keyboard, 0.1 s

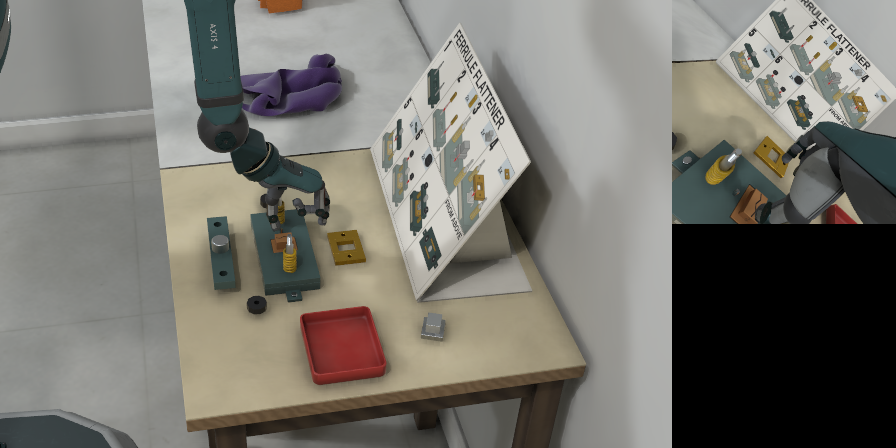R -42 1055 1286, 1 100 0, 98 -1 19, 40, tips 15 9 124, 15 85 126, 7 44 74. Base. Camera 1129, 1 64 77, 100 -2 0

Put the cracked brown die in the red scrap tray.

> a5 f7 s1
